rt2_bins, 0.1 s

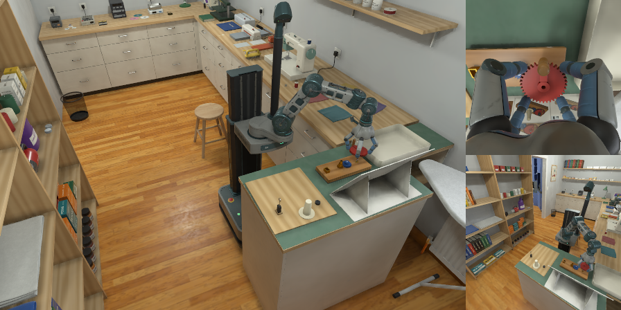R 517 363 1003, 2 1 -100, 73 68 2, 88, tips 0 -53 157, 53 0 157, 0 54 157, -53 0 157. Base. Camera 1497 -742 2070, -72 28 -63, 39 92 -3

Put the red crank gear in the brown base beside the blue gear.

0 128 129 120 128 128 129 140 128 128 128 128 128 128 128 128 128 128 128 128 128 128 128
